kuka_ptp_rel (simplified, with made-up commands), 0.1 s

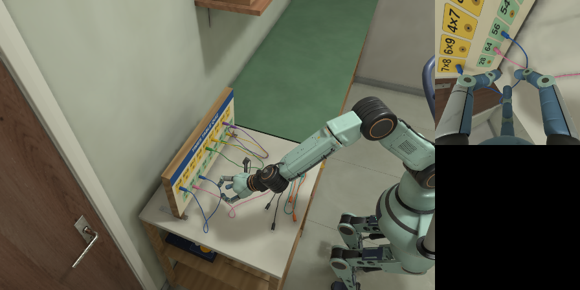R joints -36 31 90 -81 31 -81, 612 314 148, 75 0 -66, -66 0 -75, 29, tips 0 -22 147, 19 11 147, -19 11 147. Torso joints 193. Base. Camera 259 963 1198, 33 -59 -73, -90 -43 -6

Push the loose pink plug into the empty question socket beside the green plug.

PTP_REL {A1 -0.19, A2 -0.57, A3 0.70, A4 -0.16, A5 0.14, A6 0.30}
GRIP(28.7)
